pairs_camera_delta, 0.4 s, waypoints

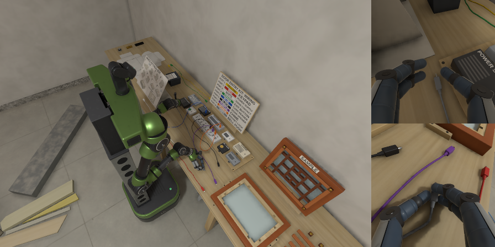R 120 315 1459, 57 80 19, -43 48 -76, 4, tips 0 -12 145, 12 5 146, -12 13 146. L -97 -197 1791, -16 -21 96, 99 -3 16, 22, tips 0 21 145, 12 -19 147, -12 -19 147. Base. Camera 1360, 0 -62 -79

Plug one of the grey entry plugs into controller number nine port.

R: position x=+0 y=+1 z=+1 rotation rx=+0.0 ry=-0.1 rz=+0.2 grip=-4 thumb thumb_x=+0 thumb_y=+22 thumb_z=-12 index index_x=+0 index_y=-16 index_z=-9 middle middle_x=+0 middle_y=-23 middle_z=-11 | L: position x=+0 y=+0 z=+0 grip=+1 thumb thumb_x=+0 thumb_y=+1 thumb_z=+1 index index_x=+0 index_y=+0 index_z=+0 middle middle_x=+0 middle_y=+0 middle_z=+0 | base forward=+0 left=+0 turn_left=+0.0
